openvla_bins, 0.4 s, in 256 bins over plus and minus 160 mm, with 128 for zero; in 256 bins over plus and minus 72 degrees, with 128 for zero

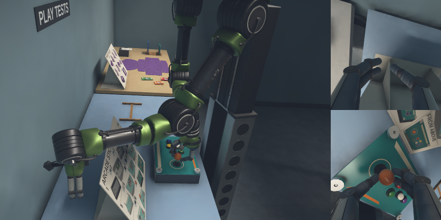R 60 212 1157, -40 70 58, -77 -61 20, 26, tips 0 -21 145, 12 21 146, -12 21 146. L -284 259 819, -8 88 46, -23 -47 86, 18, tips 0 18 145, 12 -17 146, -12 -17 146. Base. Camera 820, 8 -88 -46

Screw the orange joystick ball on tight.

126 128 127 123 183 158 22 128 127 128 128 128 128 128 128 128 128 128 128 128 128 128 37 128 128 128 128 128 128 128 128 128 128 128 128
